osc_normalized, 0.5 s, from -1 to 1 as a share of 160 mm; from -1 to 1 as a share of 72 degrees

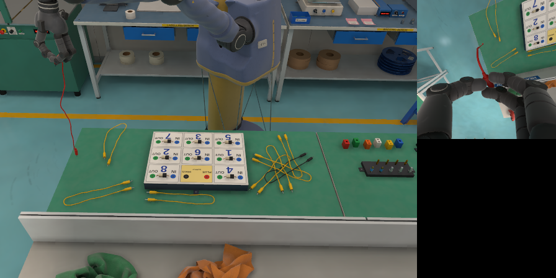R 46 -1171 572, -3 -17 -98, 92 38 -9, 0, tips 0 -11 158, 15 12 160, -15 2 156. Base. Camera 1167 -1550 1194, -50 53 -68, 71 70 2

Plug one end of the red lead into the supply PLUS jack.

[0.075, -0.070, -0.416, 0.000, 0.000, 0.000, 1.00, 0.000, 0.000, 0.000, 0.000, -0.007, -0.001, 0.000, 0.000, 0.000, 0.000, -0.001, 0.000]
